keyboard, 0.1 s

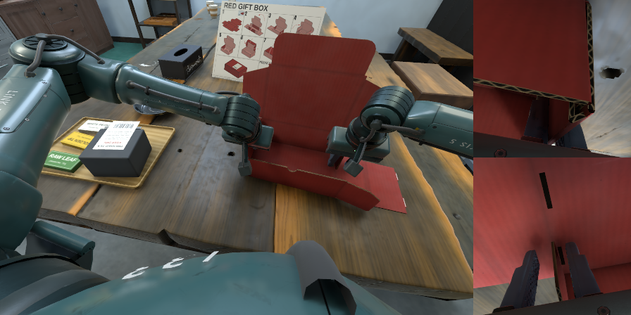R 271 386 342, 9 96 27, -96 1 29, 30. L 43 375 404, 17 82 54, -95 0 31, 8. Base. Head 18 47. Camera 412, 0 73 69, 100 0 0

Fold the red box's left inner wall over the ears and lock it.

L> d1 x4
